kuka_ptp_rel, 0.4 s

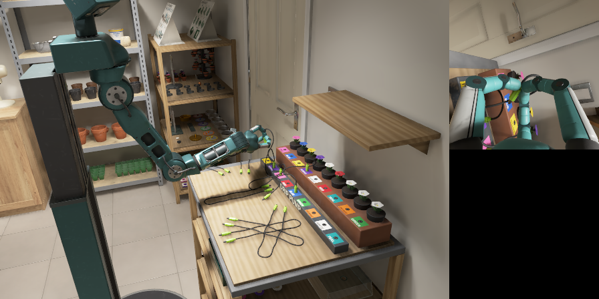R joints -3 20 88 51 -73 2, 665 175 174, 88 46 -9, 40 -64 65, 3, tips 0 -16 136, 4 2 138, -8 5 138. Torso joints 715. Base. Camera 115 -1185 808, 23 87 -43, 96 -28 -5

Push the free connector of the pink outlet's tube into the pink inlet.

PTP_REL {A1 -7.44, A2 8.50, A3 -24.76, A4 15.84, A5 31.03, A6 -0.66}
GRIP(0.0)
SET_thumb({thumb_x 0.0, thumb_y 1.1, thumb_z -0.5})
SET_index({index_x -1.0, index_y -0.5, index_z -0.5})
SET_middle({middle_x 1.0, middle_y 0.0, middle_z -0.5})
